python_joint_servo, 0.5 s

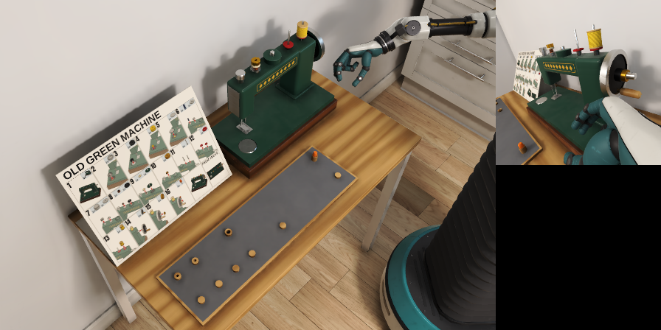R joints -3 43 90 85 -30 9, 494 -372 154, 36 68 -64, 93 -35 14, 33, tips 15 23 125, 23 71 125, 6 71 125, -10 40 66, -21 39 59. Torso joints 427. Base. Camera 817 764 1222, -1 -61 -80, -100 1 0
arm.servo_j([-0.048, 0.748, 1.563, 1.477, -0.531, 0.164])
arm.gripper.move(0.033)
arm.move_thumb(0.015, 0.023, 0.125)
arm.move_index(0.023, 0.071, 0.125)
arm.move_middle(0.006, 0.071, 0.125)
arm.move_ring(-0.010, 0.040, 0.066)
arm.move_little(-0.021, 0.039, 0.059)
torso.move(0.427)
base.move(0.000, 0.000, 0.000)

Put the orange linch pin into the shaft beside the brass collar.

arm.servo_j([0.153, 0.435, 1.559, 0.870, -0.855, 0.121])
arm.gripper.move(0.034)
arm.move_thumb(0.015, 0.023, 0.124)
